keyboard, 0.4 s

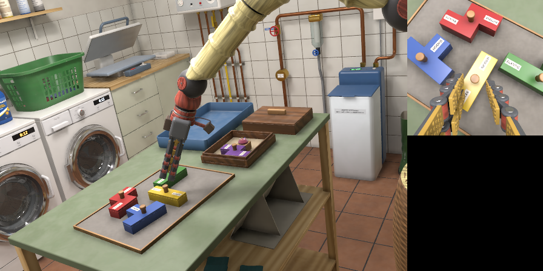R -195 519 1137, -42 91 3, 7 -1 100, 34. Camera 629, -6 35 93, 98 17 0

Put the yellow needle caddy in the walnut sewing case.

> a4 f8
